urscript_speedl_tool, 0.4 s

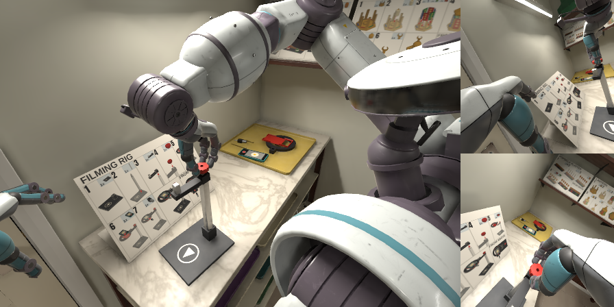R -87 340 494, -3 100 7, 51 -5 86, 26, tips 21 35 153, 34 81 154, 8 82 154. L -388 364 305, 13 87 47, 10 46 -88, 119, tips 21 14 152, 30 -130 154, 6 -130 154. Base. Camera 1524, -1 53 85, 100 3 0

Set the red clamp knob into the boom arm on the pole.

speedl(in_tool([0.002, -0.002, 0.002, -0.03, -0.01, 0.48]), a=5) # right
rq_move(231) # right
set_thumb([0.000, 0.000, 0.000]) # right
set_index([0.000, 0.000, 0.000]) # right
set_middle([0.000, 0.000, 0.000]) # right
speedl(in_tool([0.000, 0.000, 0.000, 0.00, 0.00, 0.00]), a=5) # left
rq_move(0) # left
set_thumb([0.000, 0.000, 0.000]) # left
set_index([0.000, 0.000, 0.000]) # left
set_middle([0.000, 0.000, 0.000]) # left
set_base([0.000, 0.000, 0.000])
